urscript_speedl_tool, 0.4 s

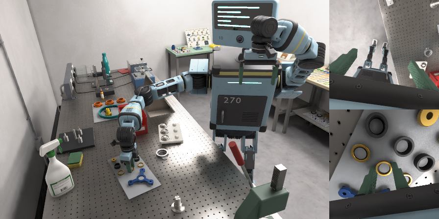R -214 815 948, 0 100 2, 21 -2 98, 32. L 345 356 893, 0 100 0, -98 0 18, 110. Base. Camera 833, -2 46 89, 100 5 0

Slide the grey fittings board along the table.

speedl(in_tool([-0.043, -0.109, -0.003, 0.00, 0.00, 0.00]), a=5) # right
rq_move(202) # right
speedl(in_tool([0.000, 0.000, 0.000, 0.00, 0.00, 0.00]), a=5) # left
rq_move(0) # left
set_base([0.000, 0.000, 0.000])
